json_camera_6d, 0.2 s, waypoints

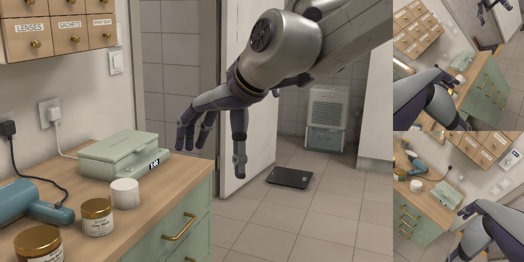R 151 -108 1053, 1 95 32, -93 -11 36, 106, tips 16 -12 136, 28 115 137, 5 116 138, -11 31 88. L 34 44 686, -11 93 35, 59 34 -73, 106, tips 17 12 136, 28 -115 137, 6 -116 138, -18 -116 134. Camera 465, -1 -95 -31
{"right": {"position": [0.151, -0.108, 1.053], "rotation": [-0.379, 0.296, -0.877, -0.925, -0.111, 0.362], "gripper": 0.106, "thumb": [0.016, -0.012, 0.136], "index": [0.028, 0.115, 0.137], "middle": [0.005, 0.116, 0.138], "ring": [-0.011, 0.031, 0.088]}, "left": {"position": [0.034, 0.044, 0.686], "rotation": [0.798, -0.129, 0.589, 0.594, 0.339, -0.730], "gripper": 0.106, "thumb": [0.017, 0.012, 0.136], "index": [0.028, -0.115, 0.137], "middle": [0.006, -0.116, 0.138], "ring": [-0.018, -0.116, 0.134]}}

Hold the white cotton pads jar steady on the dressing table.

{"right": {"position": [0.151, -0.108, 1.053], "rotation": [-0.379, 0.295, -0.877, -0.926, -0.111, 0.362], "gripper": 0.106, "thumb": [0.016, -0.012, 0.136], "index": [0.028, 0.115, 0.137], "middle": [0.005, 0.116, 0.138], "ring": [-0.011, 0.031, 0.088]}, "left": {"position": [0.010, 0.052, 0.781], "rotation": [0.917, 0.167, 0.362, 0.221, 0.543, -0.810], "gripper": 0.106, "thumb": [0.017, 0.012, 0.136], "index": [0.028, -0.115, 0.137], "middle": [0.006, -0.116, 0.138], "ring": [-0.018, -0.116, 0.134]}}
